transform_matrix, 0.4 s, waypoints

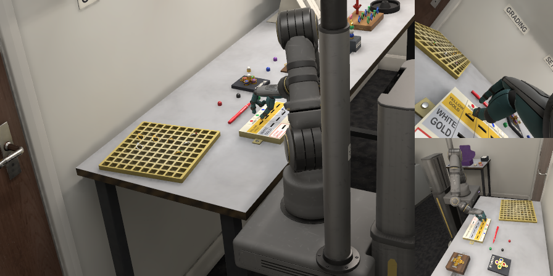R 364 -339 903, 37 -1 -93, 93 -7 37, 6, tips 12 26 105, 13 53 106, 5 37 62. Base. Camera -466 1201 1844, 48 -72 -50, -86 -49 -11
matrix: 0.065 0.926 0.371 0.364 0.998 -0.068 -0.006 -0.339 0.020 0.371 -0.928 0.903; gripper: 0.006; thumb: 0.012 0.026 0.105; index: 0.013 0.053 0.106; middle: 0.005 0.037 0.062
base: 0.000 0.000 0.000

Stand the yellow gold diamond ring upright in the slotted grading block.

matrix: 0.523 0.832 0.187 0.469 0.850 -0.524 -0.045 -0.254 0.060 0.182 -0.981 0.907; gripper: 0.007; thumb: 0.013 0.026 0.105; middle: 0.005 0.037 0.061
